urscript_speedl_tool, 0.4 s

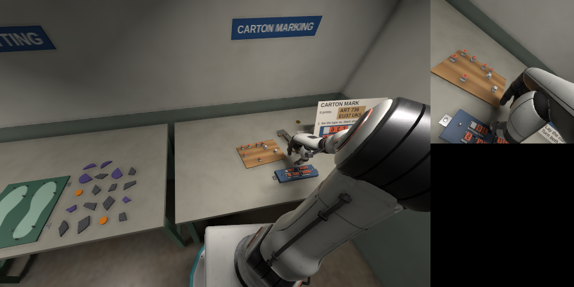R 405 630 478, 0 100 3, -19 -3 98, 25, tips 21 34 177, 21 99 178, 9 62 106, -14 57 94, -30 56 84. Base. Camera 729, 0 74 67, 100 0 0

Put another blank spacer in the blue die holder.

speedl(in_tool([0.052, 0.215, 0.037, 0.03, 0.02, -0.24]), a=5)
rq_move(205)
set_thumb([0.000, 0.000, 0.000])
set_index([0.000, 0.000, 0.000])
set_middle([0.000, 0.000, 0.000])
set_ring([0.000, 0.000, 0.000])
set_little([0.000, 0.000, 0.000])
set_base([0.000, 0.000, 0.000])
